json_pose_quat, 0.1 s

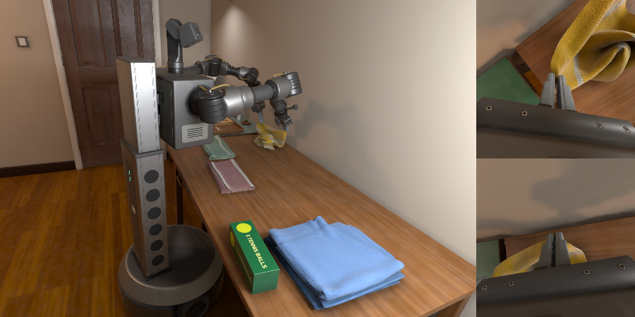R 718 -43 862, 58 12 -81, -14 -96 -23, 3. L 684 146 864, 18 -21 -96, -87 -50 -6, 6. Base. Camera -452 -1114 1353, 56 72 -41, 81 -59 6
{"right": {"position": [0.718, -0.043, 0.862], "rotation": [0.092, -0.946, 0.100, -0.295], "gripper": 0.003}, "left": {"position": [0.684, 0.146, 0.864], "rotation": [0.044, 0.855, -0.500, 0.134], "gripper": 0.006}, "base": [0.000, 0.000, 0.000]}

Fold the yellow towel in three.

{"right": {"position": [0.707, -0.046, 0.897], "rotation": [0.083, -0.947, 0.097, -0.295], "gripper": 0.001}, "left": {"position": [0.678, 0.148, 0.899], "rotation": [0.025, 0.842, -0.521, 0.135], "gripper": 0.007}}
